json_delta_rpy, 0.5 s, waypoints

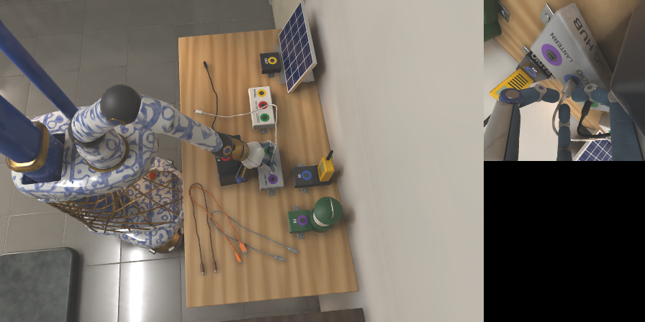R 643 -99 868, 65 3 -76, -31 92 -23, 19, tips 0 -16 132, 16 10 133, -14 8 133. Base. Camera 519 -564 2034, 2 38 -93, 100 -10 -2

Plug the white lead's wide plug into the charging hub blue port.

{"arm": {"position": {"x": -55.6, "y": 26.8, "z": 127.9}, "rotation": {"roll": 1.6, "pitch": 5.9, "yaw": -1.6}, "grip": 0.19, "thumb": {"thumb_x": 0.0, "thumb_y": -3.5, "thumb_z": 0.0}, "index": {"index_x": 2.4, "index_y": 0.7, "index_z": -0.5}, "middle": {"middle_x": -3.5, "middle_y": 2.0, "middle_z": -0.5}}, "base": {"forward": -0.1, "left": 0.0, "turn_left": 0.0}}
